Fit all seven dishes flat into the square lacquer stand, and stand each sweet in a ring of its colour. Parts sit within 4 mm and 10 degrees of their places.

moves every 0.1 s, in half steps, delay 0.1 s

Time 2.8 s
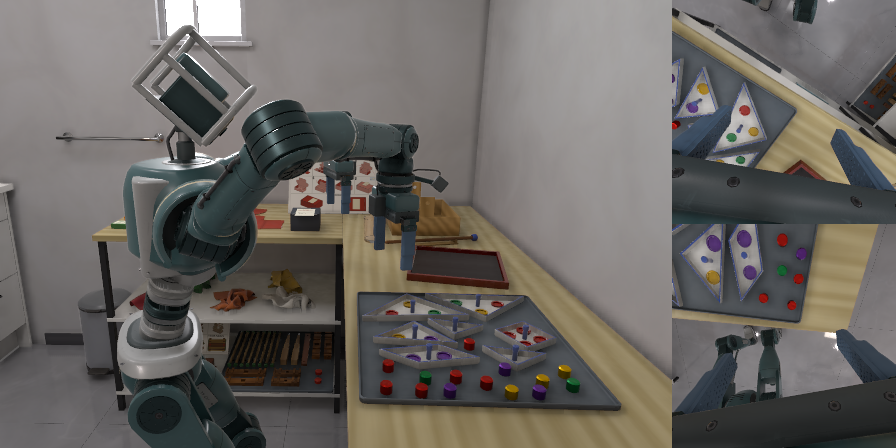C516 R531573466501600500531500405110e486513406 L505572561499600501469499595110e461535619

hold
B500501498
B500503492
B500507484
B500511475
B499515467
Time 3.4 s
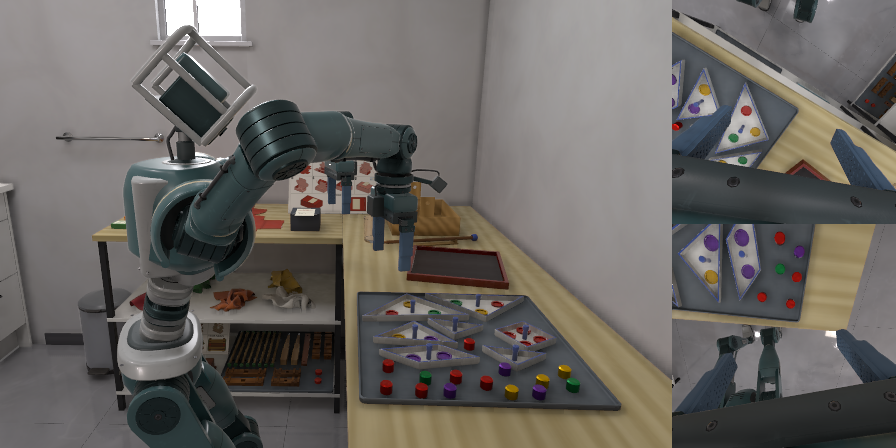C516 R529574464501600500526500404110e481513406 L507572560499600501473499596110e465535619

B499518459
B500521452
B500524445
B500527440
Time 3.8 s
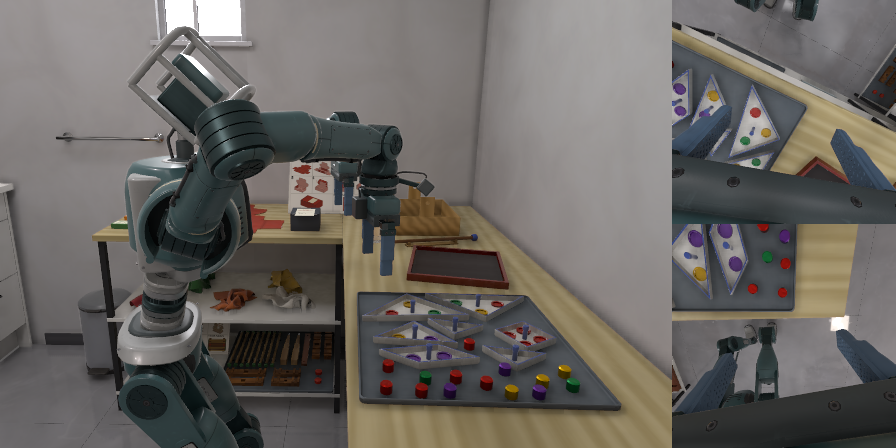C516 R519574457501600500513500401110e464513406 L511572555500600501486499599110e478535620

B500529434
B500531429
B501533424
B501535421
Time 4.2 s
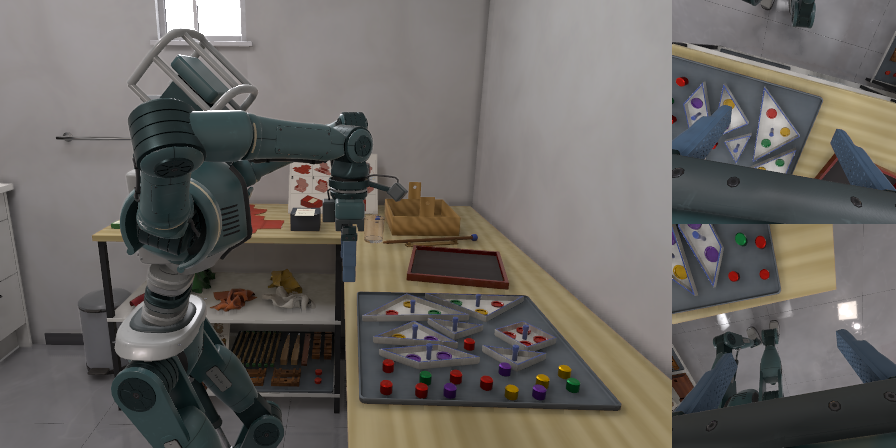C516 R503574450501600500492500400110e439513411 L515572547500600501507499600110e496535617

B501536419
B501536417
B501536416
B501537415
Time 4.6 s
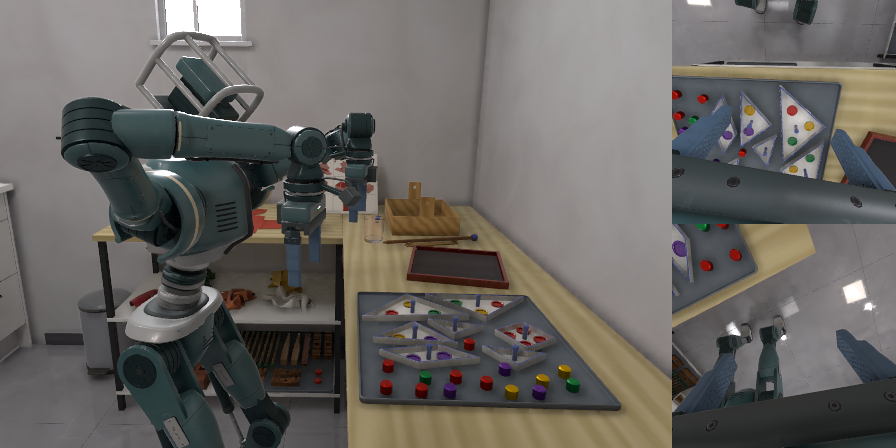C516 R483573445501600500468500405110e411513424 L519572537500600501531499595110e518535610

B501537416
B501536418
B500535421
B500533423
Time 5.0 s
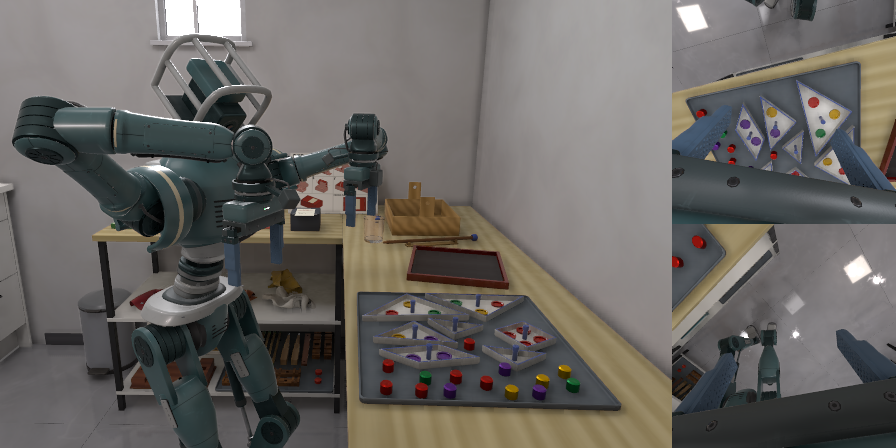C516 R465573446501600500448500414110e388513443 L520572528500600501551499586110e536535597

B500532427
B501530432
B500527438
B500524443
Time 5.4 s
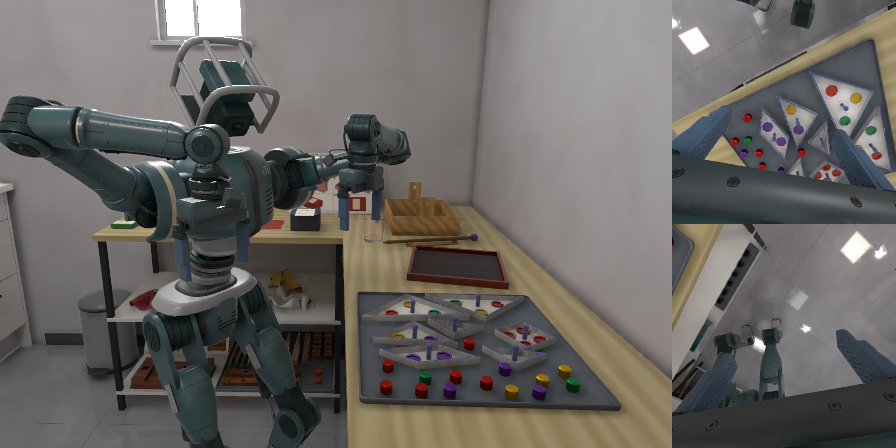C516 R446573451500600500430500429110e372513463 L519572518500600501570499572110e549535583

B500522450
B500519457
B500516464
B500512472
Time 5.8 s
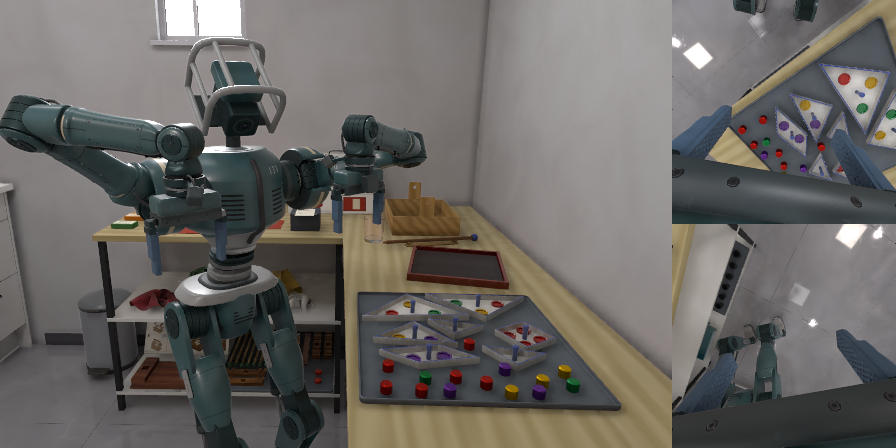C516 R437573455500600499422500438110e364513477 L517572512500600501578499563110e555535573

B499508481
B499504489
hold
hold
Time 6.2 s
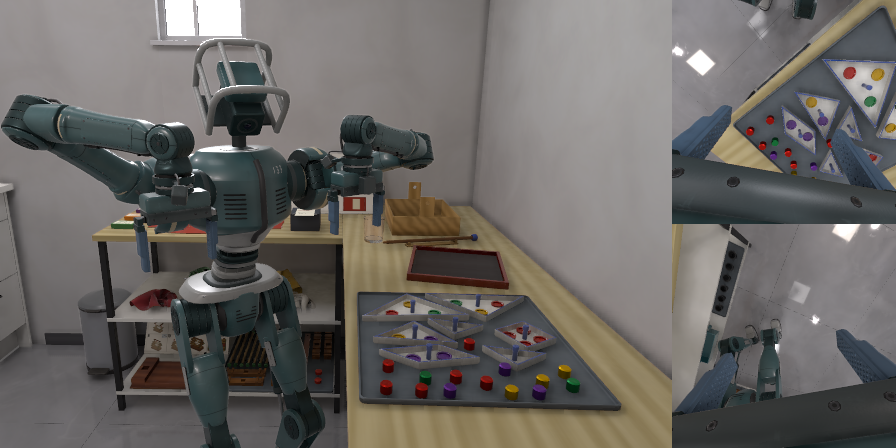C516 R433573457500600499419500442110e362513481 L516572510501600501581499559110e557535570

hold
hold
hold
hold
L504502493499494502500
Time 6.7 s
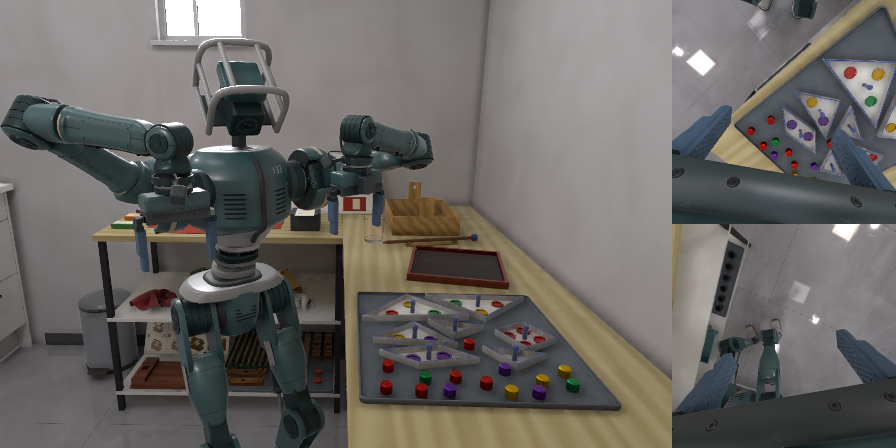C516 R433573457500600499419500442110e362513481 L516572510501600501581499559110e557535570

L511504483498482506500
L520506468497468512500
L532510454495456518500
L546516444495442523500
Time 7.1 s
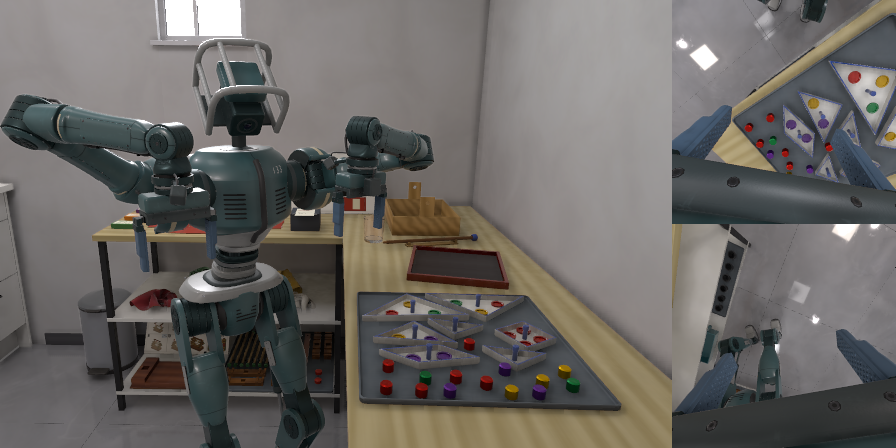C516 R433573457500600499419500442110e362513481 L519572505494600499570505571110e558537570

L561522434495430526500
L580530430495420526500
L599538430497412527500
L617546435497404527500
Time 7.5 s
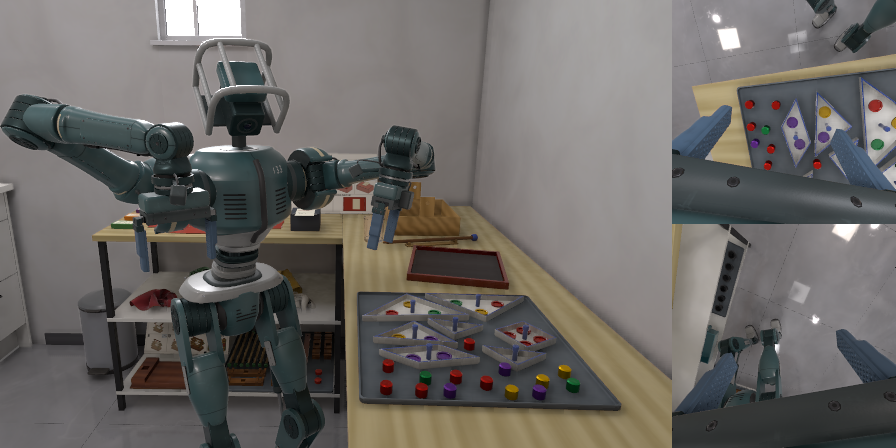C516 R433574457500600499419500442110e362513481 L533578492479597488521516596110e559544569

L634554446499400528500
L646562461500398526500
L653568477500400522500
L652570495503404518500
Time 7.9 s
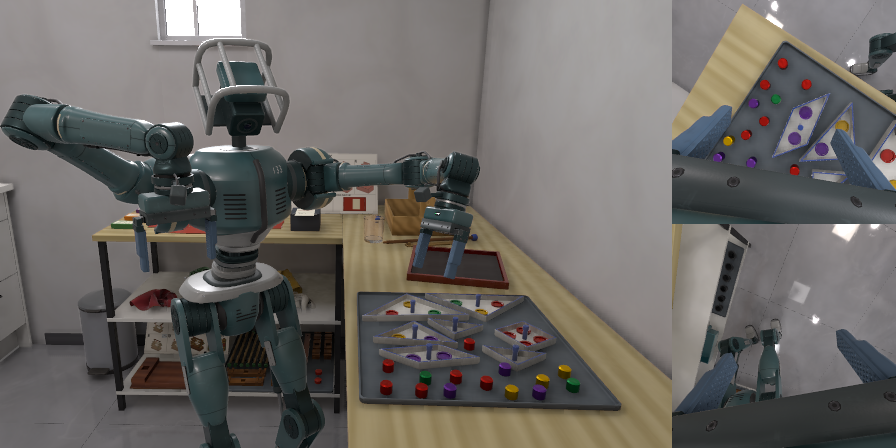C516 R433573457500600499419500442110e362513481 L562590481475592471448513585110e561552570

L647570511502412515500
L637564523501420513500
L618556530501432510500
L595546533501444506500
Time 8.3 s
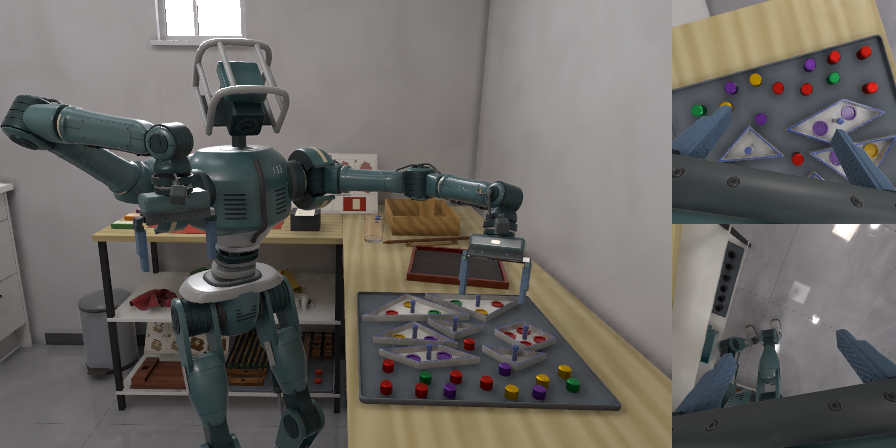C516 R433573457500600499419500442110e362513481 L592604484486591460408503538110e561558571

L570534528501458503500
L545520519499474502500
L521510508500488500500
hold
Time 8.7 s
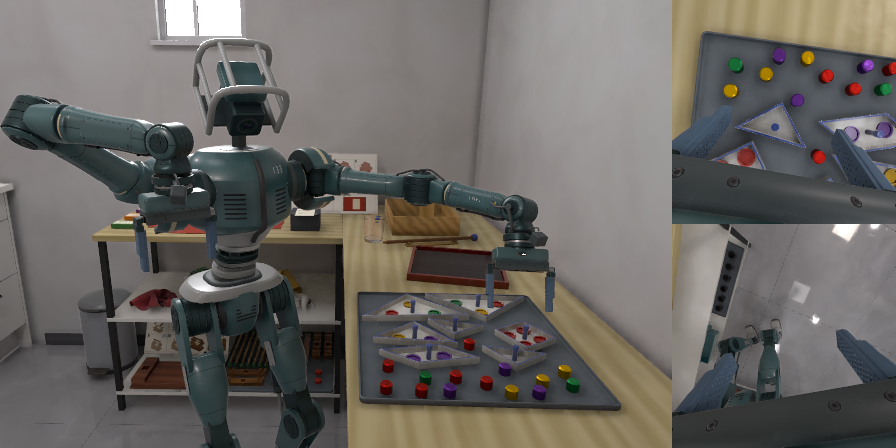C516 R433573457500600499419500442110e362513481 L605610489494591458401499512110e562561572

L498500499
hold
L500500500500500500460
L501508503500500500460
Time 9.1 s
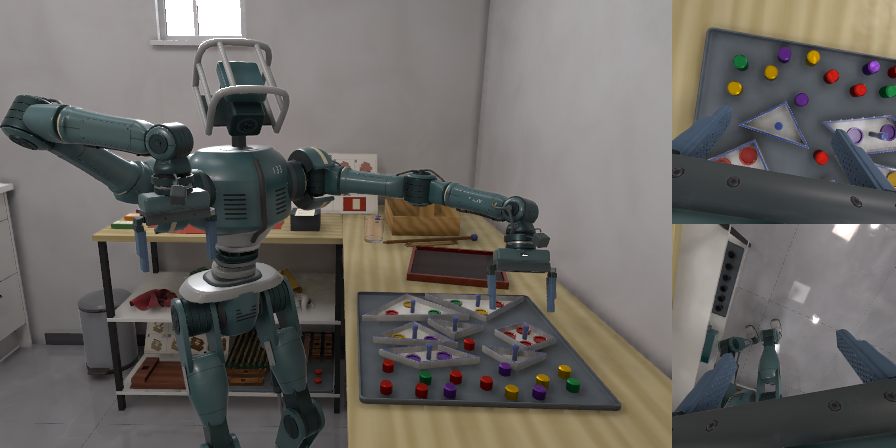C516 R433573457500600499419500442110e362513481 L605610489495591458401500512110e562560572

L498522506500502500460
L499548509500502500460
L498572506500500500460
L501578503502500501460
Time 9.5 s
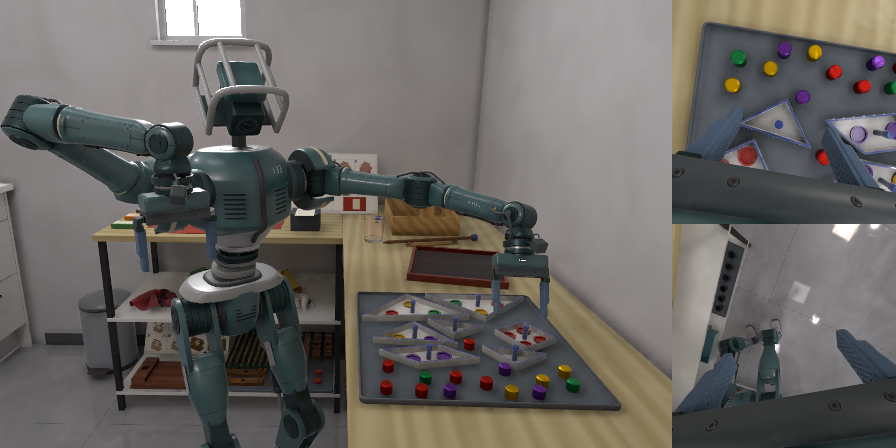C516 R433573457500600499419500442110e362513481 L605618490495591458401500513078e562565573

L500562500500500500460
L498536499500500500467
hold
hold
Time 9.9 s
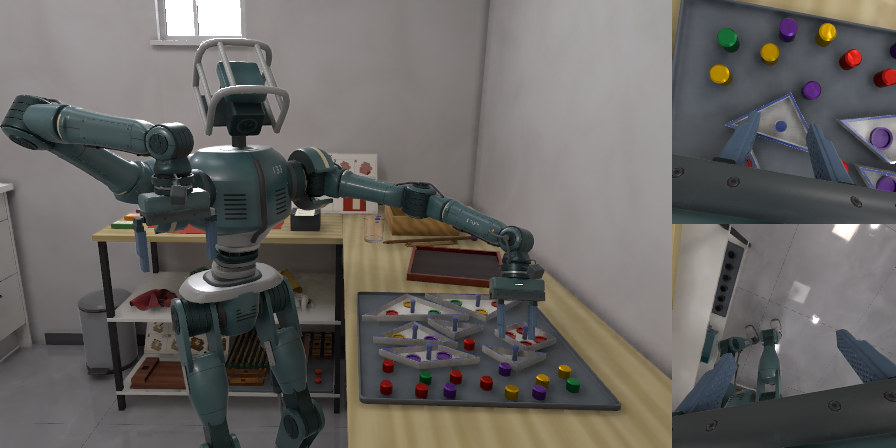C516 R433573457500600499419500442110e362513481 L605629491494591459401500513042e561569571

hold
L502502501
L502508501
L502516501
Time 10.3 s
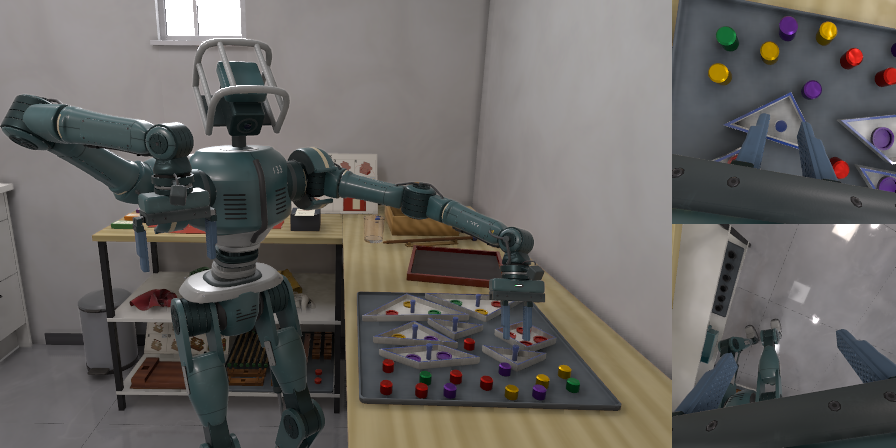C516 R433573457500600499419500442110e362513481 L605629491494591459401500512032e561569571

L501524498
L501526498500500500490
L498522499
L500512500
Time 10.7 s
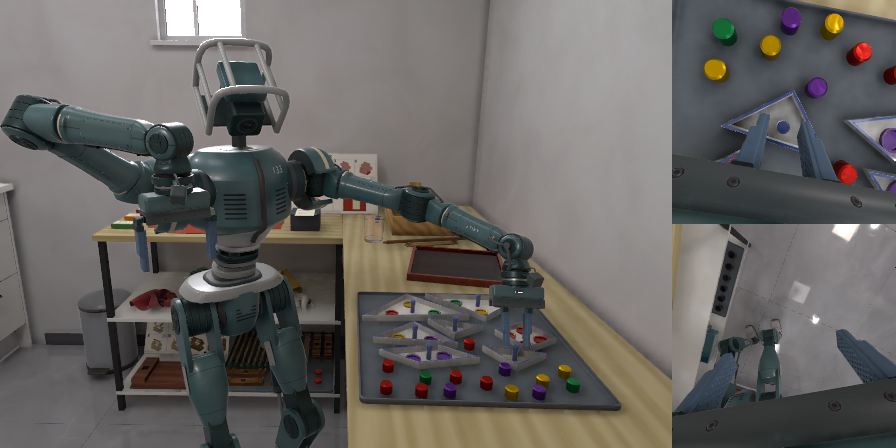C516 R433574457500600499419500442110e362513481 L605634490494591459401499512027e560572570

L500506500
hold
hold
L500500500500500500478
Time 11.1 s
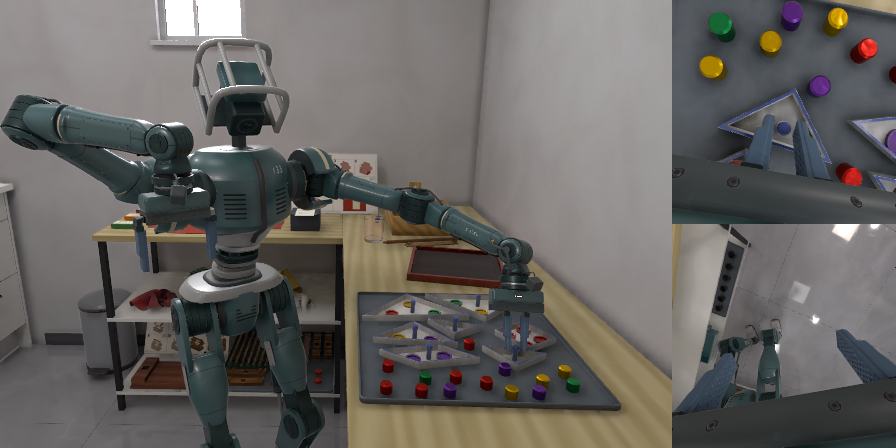C516 R433574457500600499419500442110e362513481 L605635490494591459401499513022e560572569

hold
hold
hold
hold
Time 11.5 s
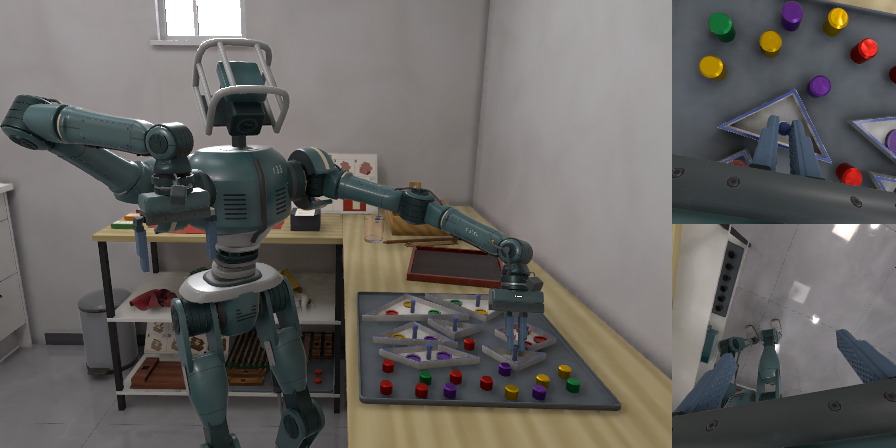C516 R433573457500600499419500442110e362513481 L605635490494591459401500513012e560572569

hold
L501476503500498500500
L500452504500496500500
L497430519499486502500e527454555
L492428538499474502500
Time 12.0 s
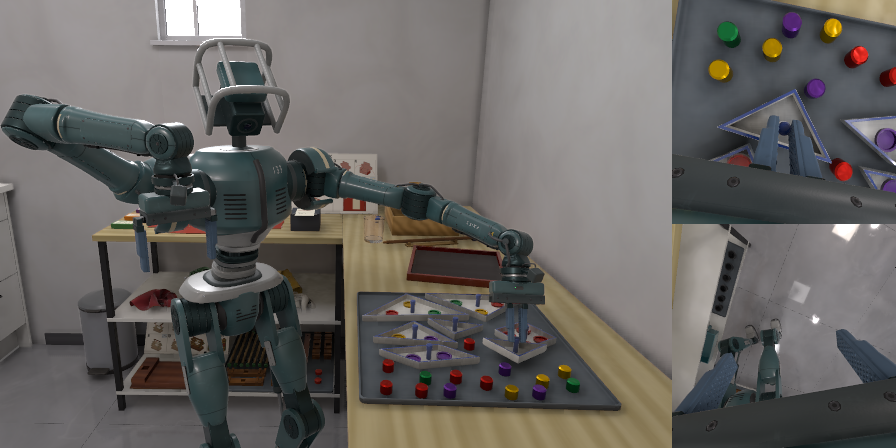C516 R433573457500600500419500442110e362513481 L605627492496591458400500508012e563567575

L493444552499466502500
L489466555499464502500
L488480552499462502500
L490486553500462500500
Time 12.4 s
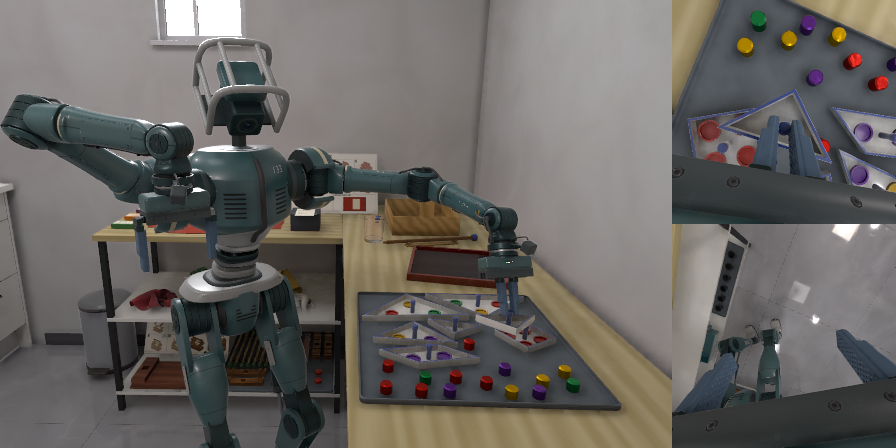C516 R433574457500600500419500442110e362513481 L603618503508591458402500481012e567560594

L489492555502462501500
L490496553501462503500
L492500554501462503500
L492498554500462500500
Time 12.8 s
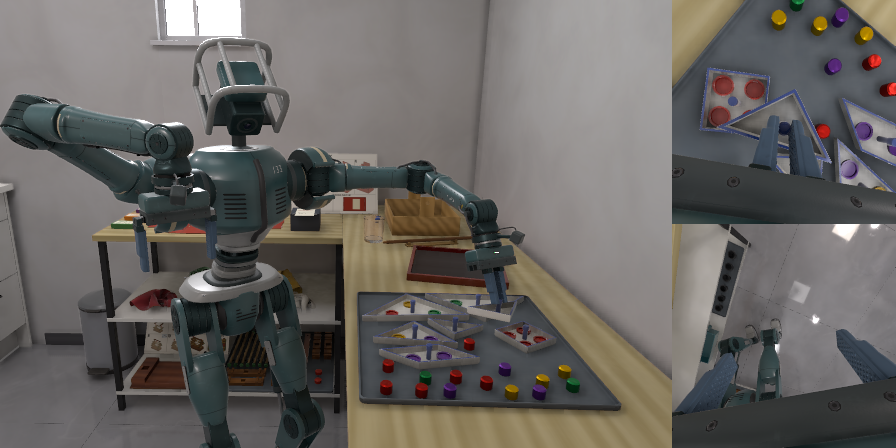C516 R433574457500600500419500442110e362513481 L601617515518591463411499455012e567558606

L492500554500462500500
L490500553500462500500
L492500554501460503500
L492500554501460503500
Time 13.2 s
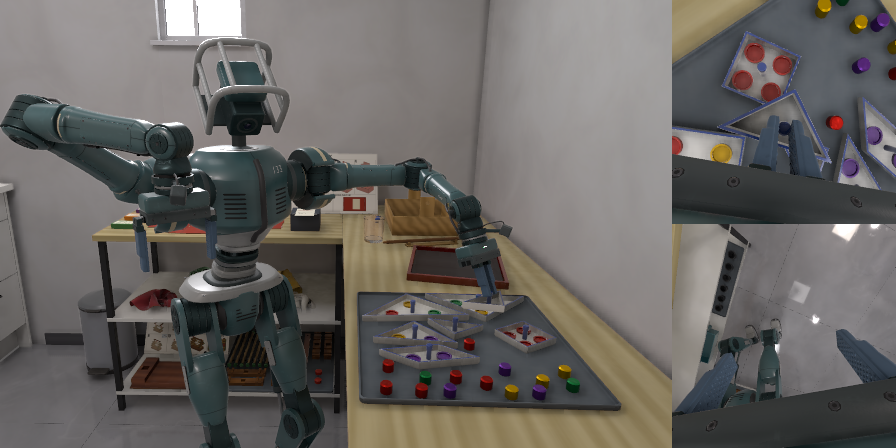C516 R433574457500600500419500442110e362513481 L599617527529591469427500431012e566558616

L492500554502462501500
L492500554500462500500
L492500554500462500500
L491500556502462501500
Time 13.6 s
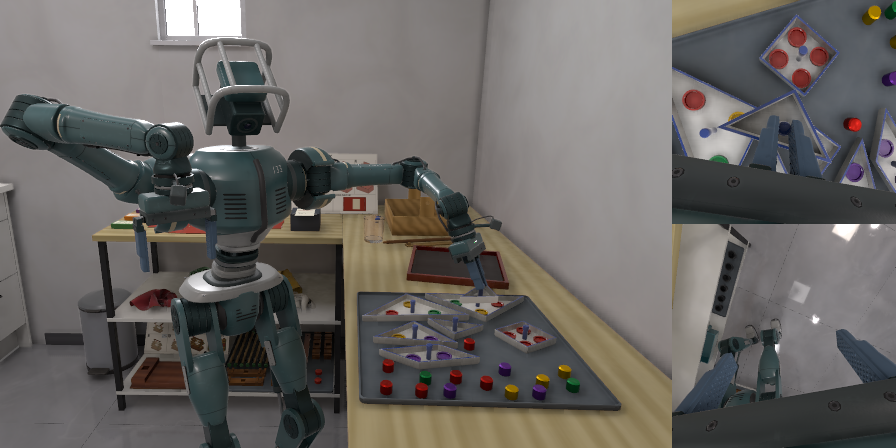C516 R433574457500600500419500442110e362513481 L598617538536591479450500414012e564558624

L492500554502462501500
L492500554500462500500
L492500554500460500500
L492500554502462501500
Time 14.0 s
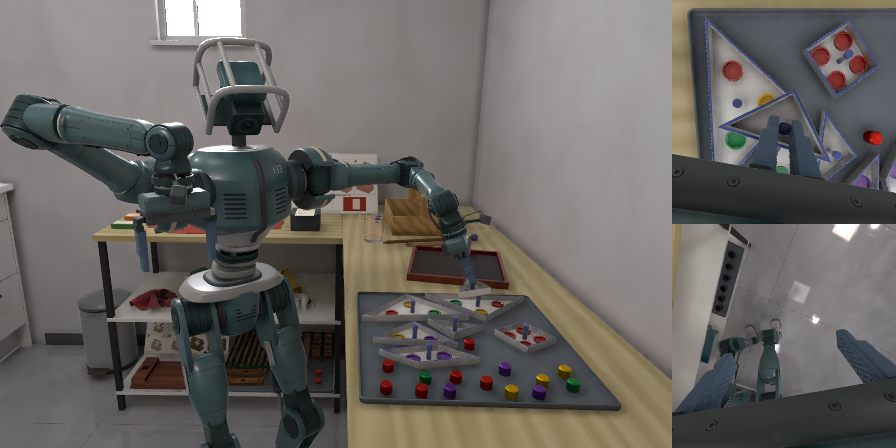C516 R433573457500600500419500442110e362513481 L596617550541591490476500403012e562558629

L493500552502462501500
L492500554500462500500
L492502554500462500500
L491502556502462501500
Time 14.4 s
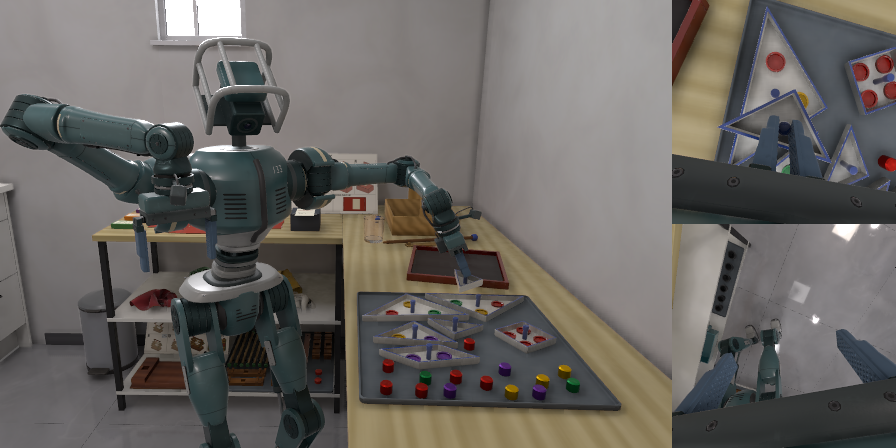C516 R433573457500600500419500442110e362513481 L594617562542591502504500400012e560559635

L492500554502460501500
L492500554500460500500
L492500554500462500500
L493500555502462501500
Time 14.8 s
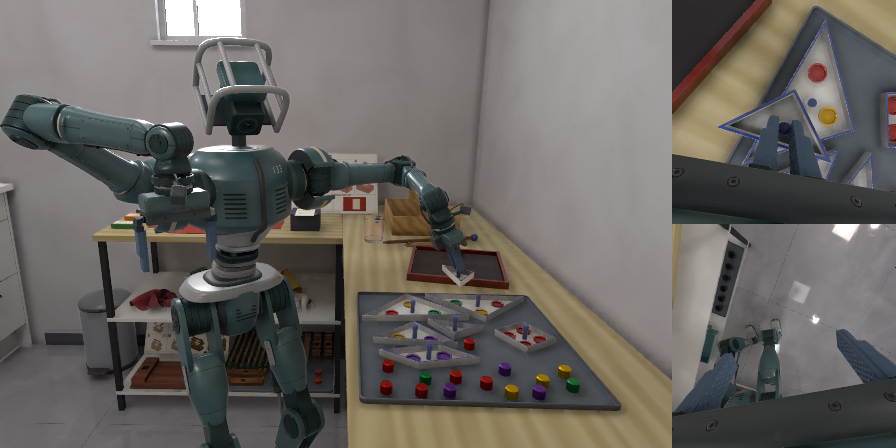C516 R433573457500600499419500442110e362513481 L592617575539591515536500407012e557559639

L492500554502462501500
L492500554500462500500
L492500554500462500500
L492500554502462501500
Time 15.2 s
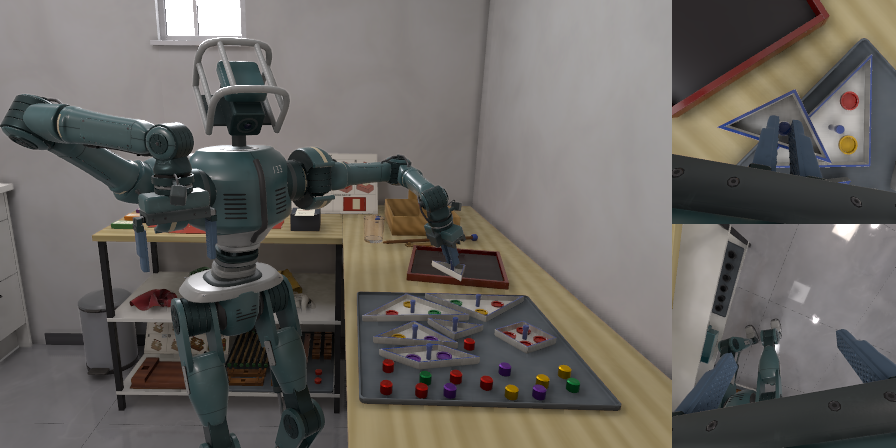C516 R433573457500600499419500442110e362513481 L590617585534591524558500418012e554559644

L492500554502462501500
L493500555500462500500e480506523
L493500555500462500500e481510526
Re499504502 L492500554500462500500e480510523
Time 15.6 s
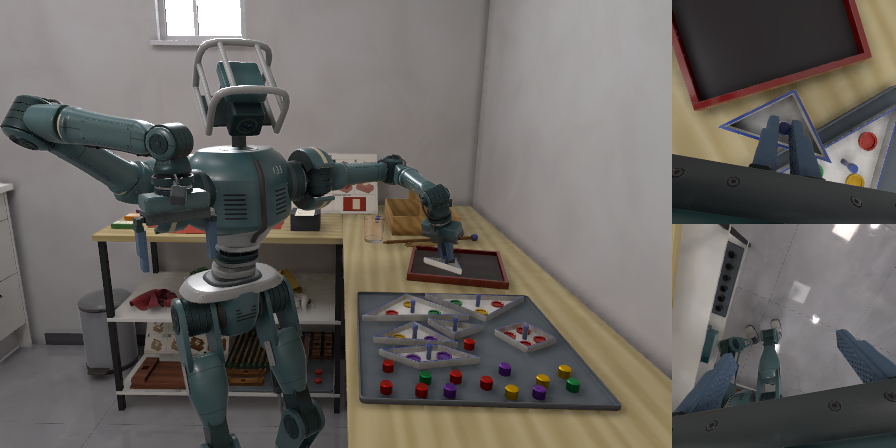C516 R433574457500600500419500442110e362514481 L589617596525591533578501438012e550560649

L492500554500462500500
L492504554500462500500
L493510555502460501500
L493514555503462499500
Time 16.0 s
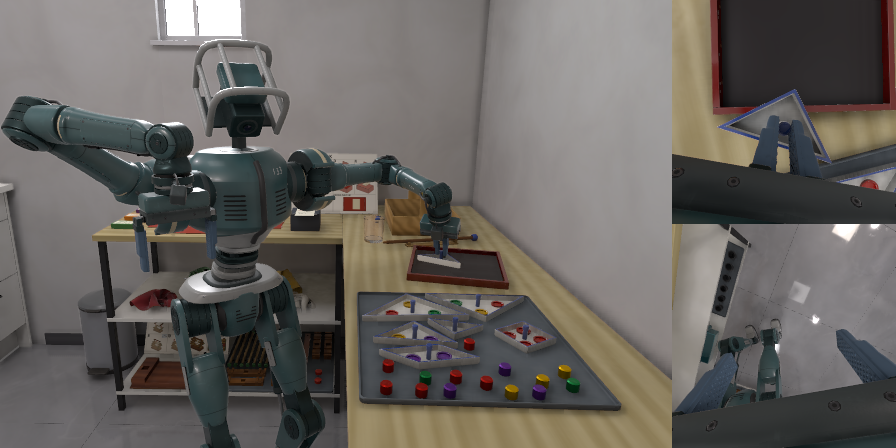C516 R433573457500600499419500442110e362514481 L587618608515591539593501463012e546561654

L492526554503462499500
L491536551500464500500e480506516
L493544536500474500500e486510510
L496544521500486500500e494506506
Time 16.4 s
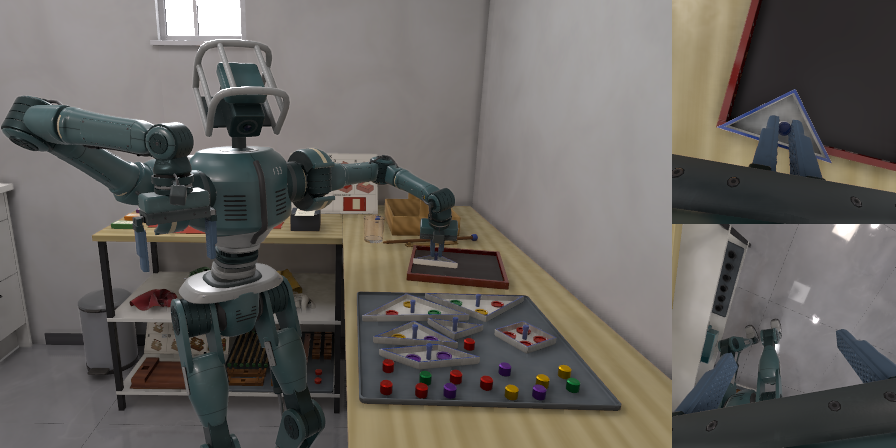C516 R433573457500600499419500442110e362513481 L585625618505590542599501487012e543562657

L499530509500494500500e499500502
Le499500502
hold
hold
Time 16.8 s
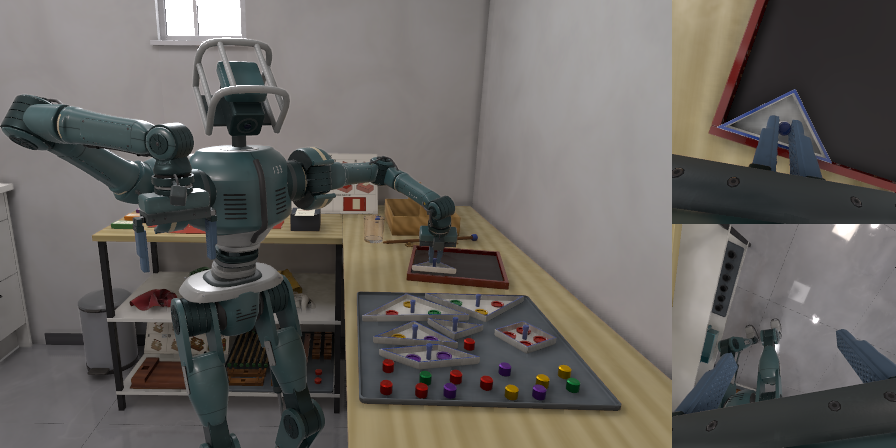C516 R433574457500600500419500442110e362513481 L585629619504591542599501489012e543562657

L498506499
L499510497
L499512497
L500510500
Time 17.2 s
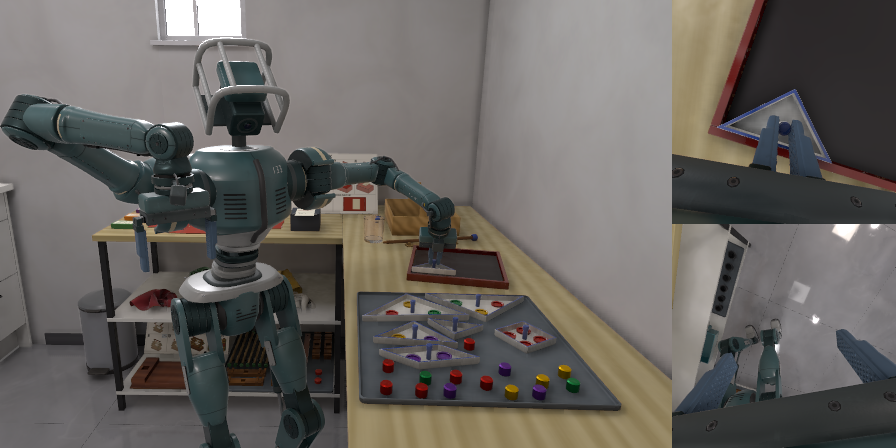C516 R433574457500600499419500442110e362513481 L585630619504590543599501489012e543562657

L500514500498500499500
L498516499
L498514499
L499508497
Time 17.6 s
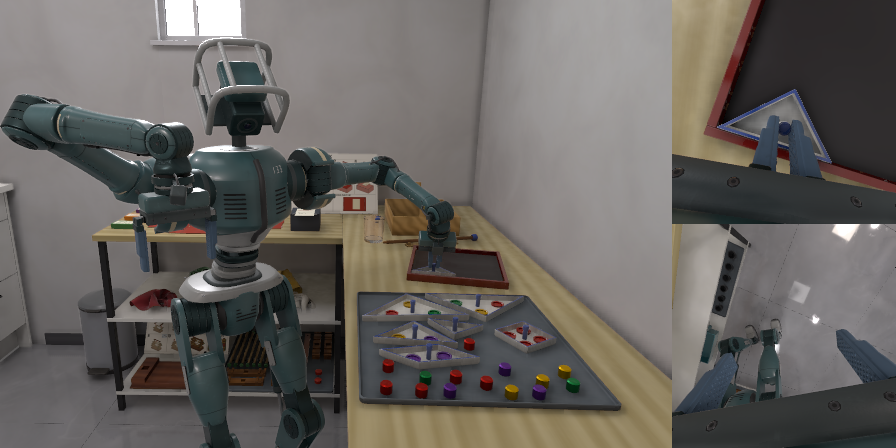C516 R433573457500600499419500442110e362513481 L585634619504591542599500489012e544562657

L499504497
hold
hold
hold
L499502502500500500511
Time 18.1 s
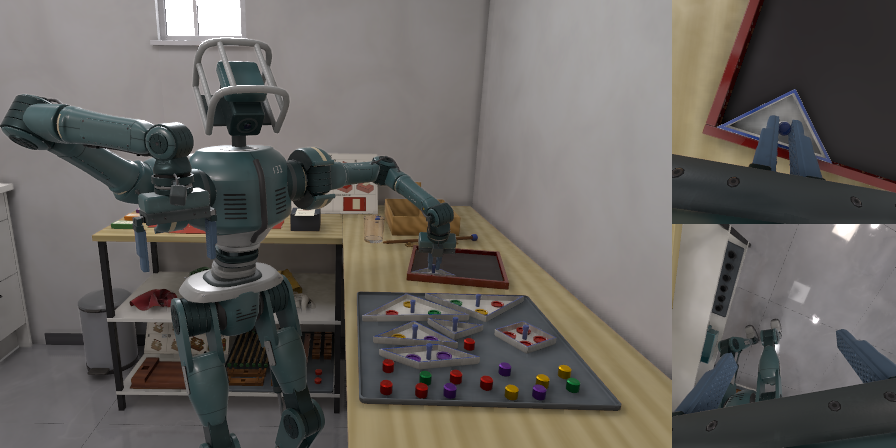C516 R433574457500600499419500442110e362513481 L585634619504591542599501489012e544562656

hold
hold
hold
L501486498
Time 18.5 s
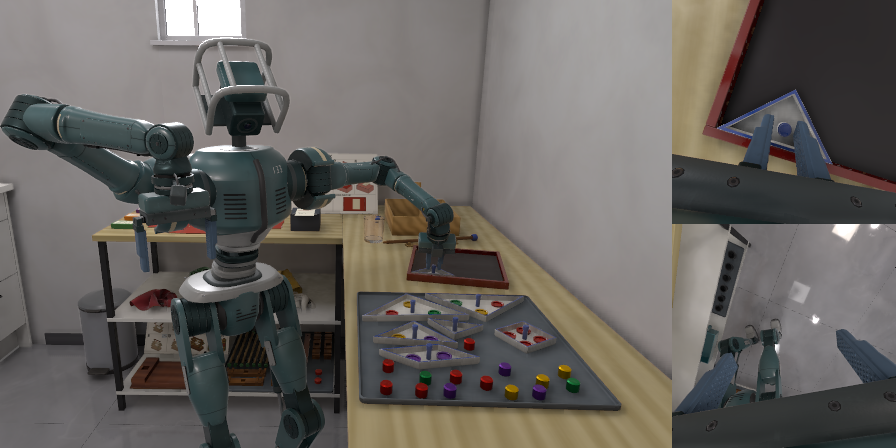C516 R433574457500600499419500442110e362513481 L585634619504591542599501489023e544562656

L500464496499502502500
L490454475494508501500
L475456439489516502500
L463468412485522502500
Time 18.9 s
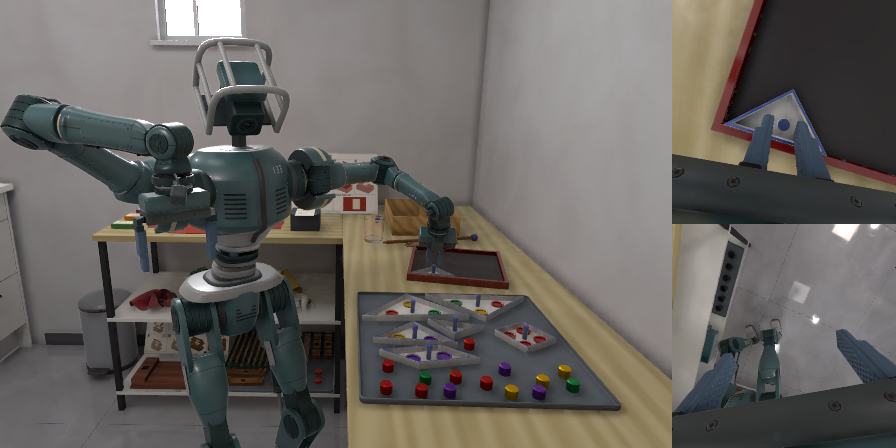C516 R433573457500600499419500442110e362513481 L583627615505592539599501485023e543562657

L459482400483526504500
L456494398482526505509
L457500397481526507500
L456500398481526507500
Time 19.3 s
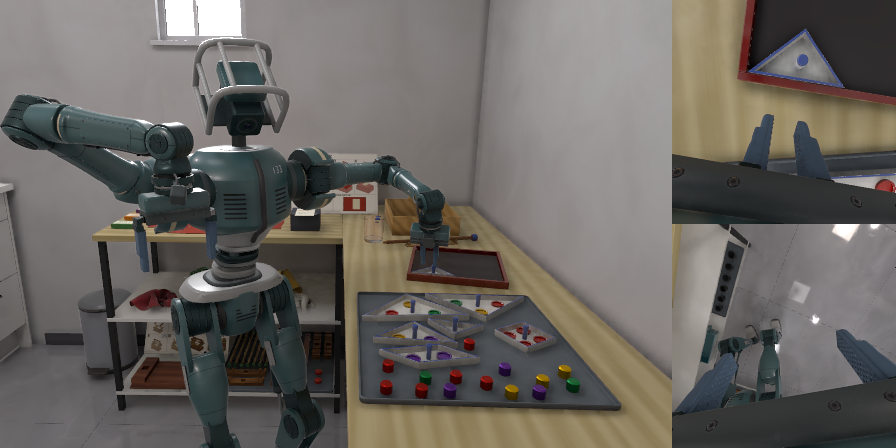C516 R433573457500600499419500442110e362513481 L575624594509596526594501467032e550560650

L458500399483526508500
L458500399482526510500
L459500398482528510500
L458506399484528511500
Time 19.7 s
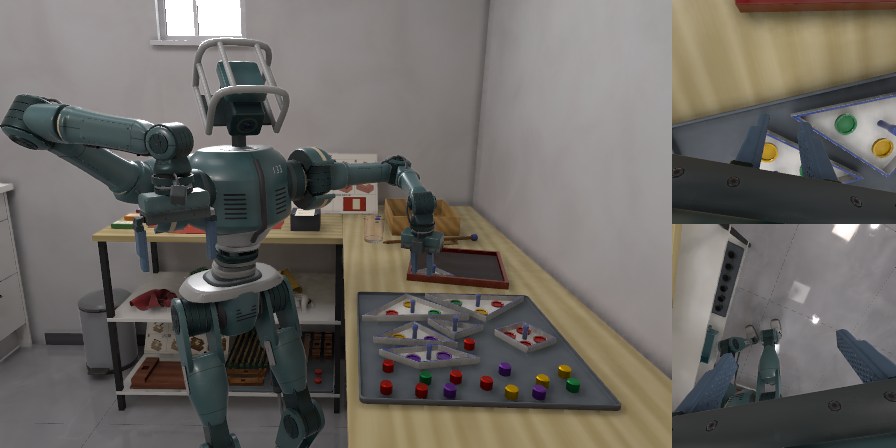C516 R433574457500600499419500442110e362513481 L566624572506599512586501449032e558559638

Re499500502 L458514402485526512500e534490429
L465524418486520510500
L478530445490514505500
L488530474495508504500
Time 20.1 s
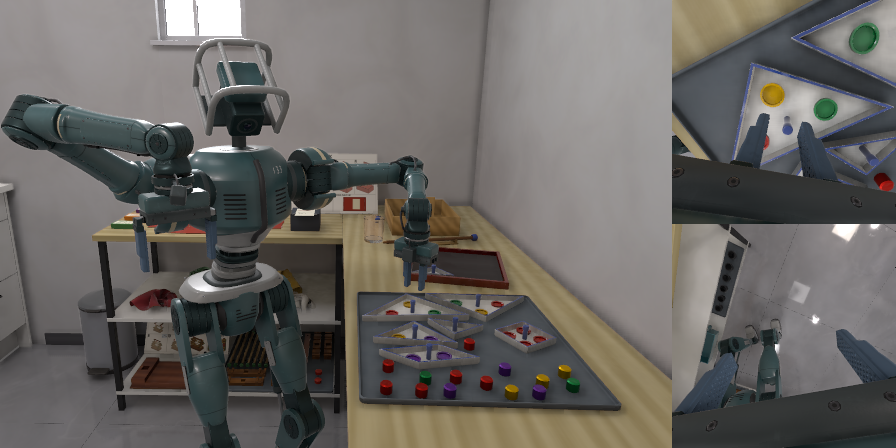C516 R433574457500600499419500442110e362513481 L557628552500600501575501434032e563558625

L496516491
hold
hold
L504506500
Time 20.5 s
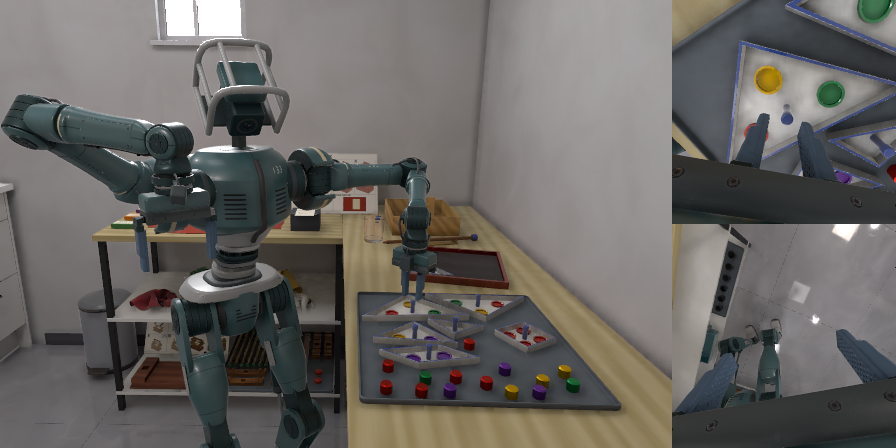C516 R433573457500600499419500442110e362513481 L557630551499600500574501433032e564559624

L506516499501500498500
L506524499
L503524499500500500490
L500518500
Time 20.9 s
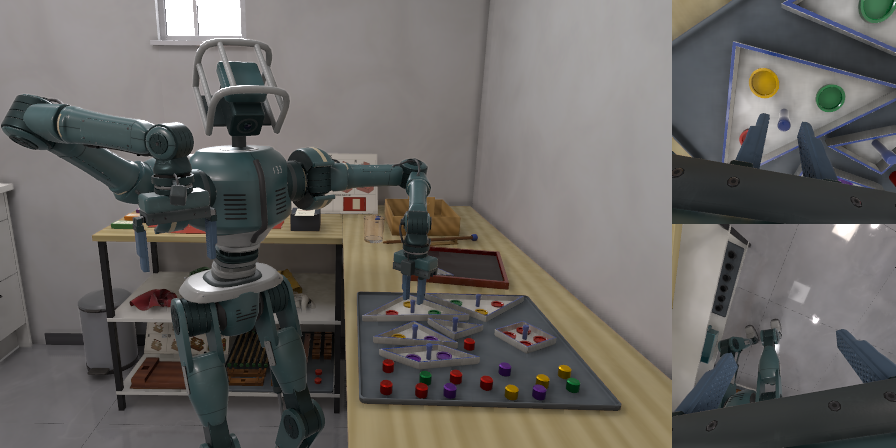C516 R433574457500600499419500442110e362513481 L558635551500600501574501433031e564560623

L500512500
L500506500
hold
hold
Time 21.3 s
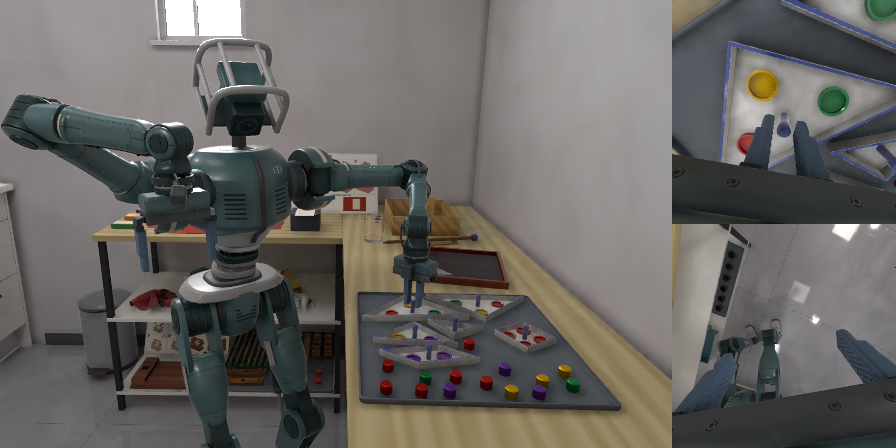C516 R433573457500600499419500442110e362513481 L558636551500600501574501433022e564560623

L500500500500500500477
hold
hold
hold
hold
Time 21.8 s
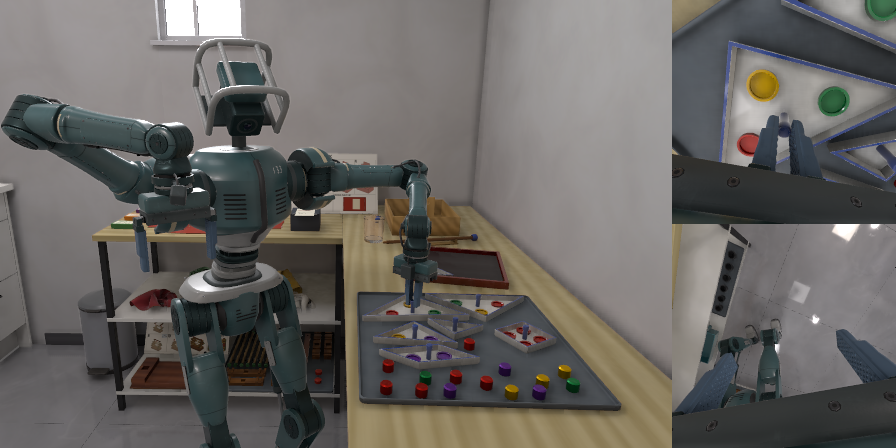C516 R433574457500600499419500442110e362513481 L558636551500600501574501433013e564560623

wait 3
L499478502
L501452506500502500500
L512430522500512500500
L521424542500524500500
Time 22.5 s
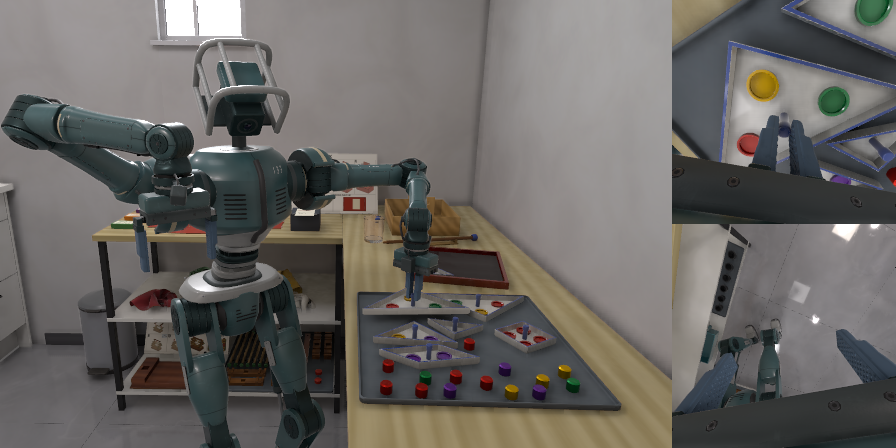C516 R433574457500600500419500442110e362513481 L559625554500600501570501429013e563558626

L528438556500532500500
L530462564500536500500
L531482567500538500500
L531490567501538498500
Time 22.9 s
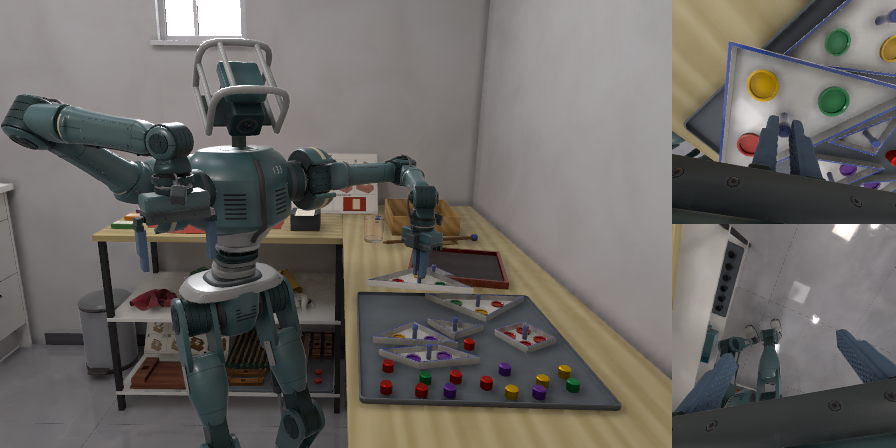C516 R433574457500600500419500442110e362513481 L565618566499600500552500415013e556559641

L530494569501538498500
L528498568500538500500
L527500569500538500500
L525500568500538500500e455518547
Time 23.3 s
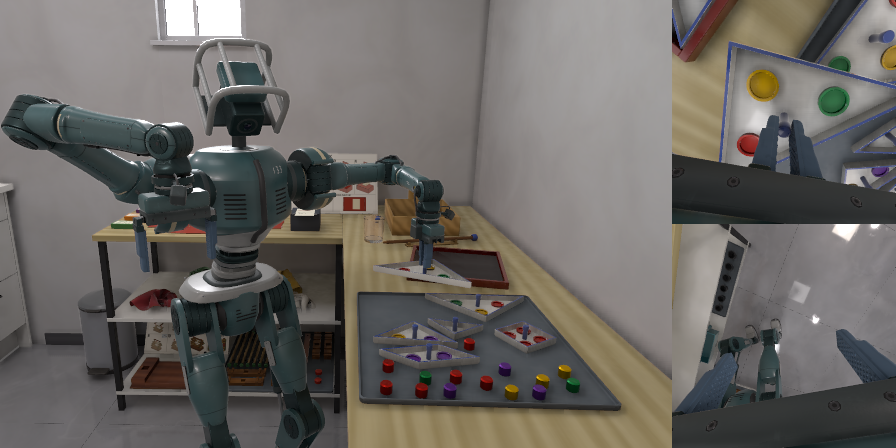C516 R433573457500600500419500442110e362513481 L571618583499600500523500403013e548561652

L524500570501538498500
L523500567501538498500
L522500569500538500500
L521498571500538500500
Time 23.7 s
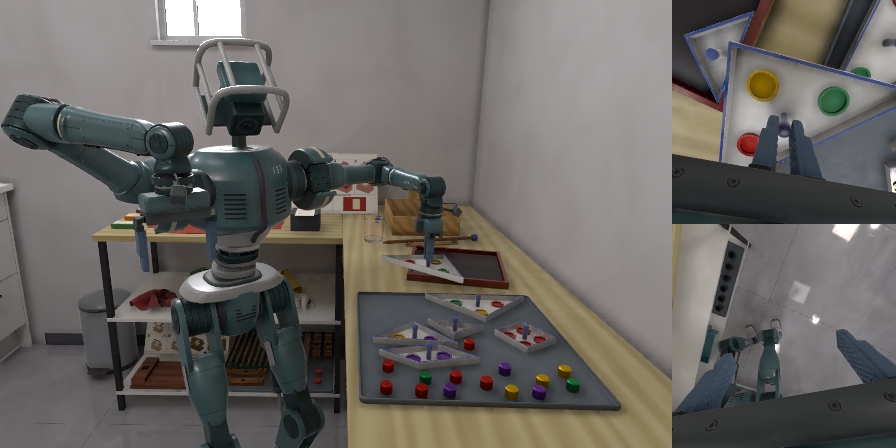C516 R433574457500600500419500442110e362513481 L576618595499600500498500400013e539564661

L520498572500538500500
L519500571501538498500e459512526
L519500571501540498500
L519498571500540500500
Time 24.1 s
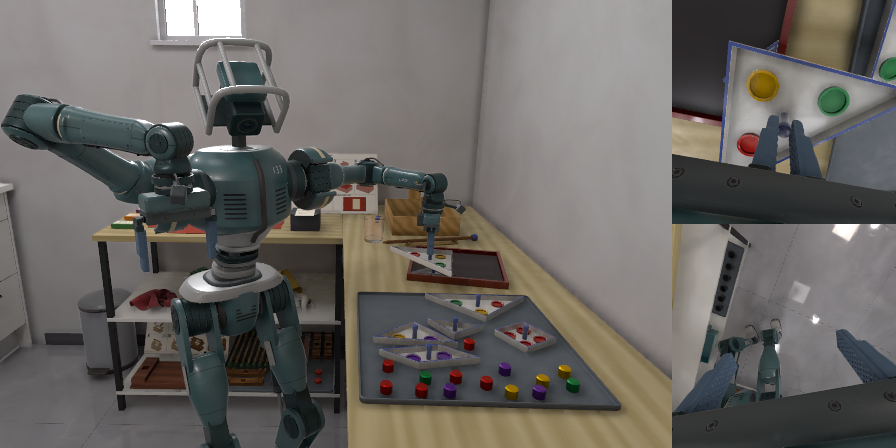C516 R433573457500600499419500442110e362513481 L580618611500600500470500404013e530566667

L516498572502538501500
L513500572502538501500
L513500572501538498500e466508516
L513500572501538498500
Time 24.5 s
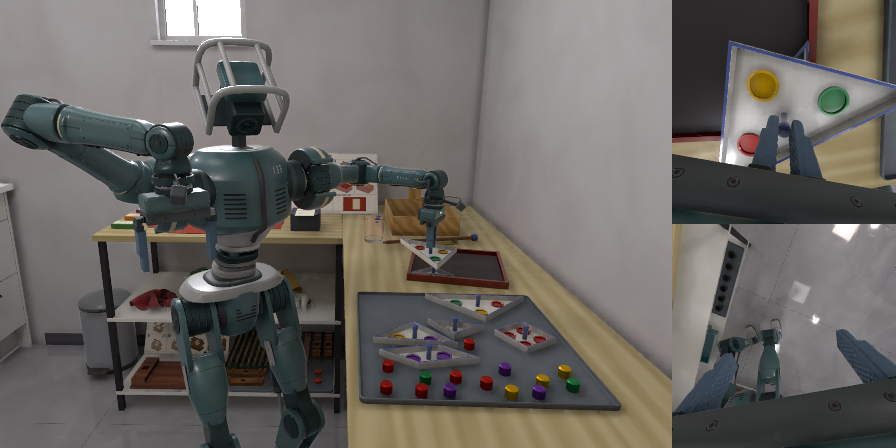C516 R433574457500600500419500442110e362513481 L583618626499600500445499416013e522566671

L512504574500538500500
L510510573500538500500
L510522573500538500500
L508534569502536501500e482510505
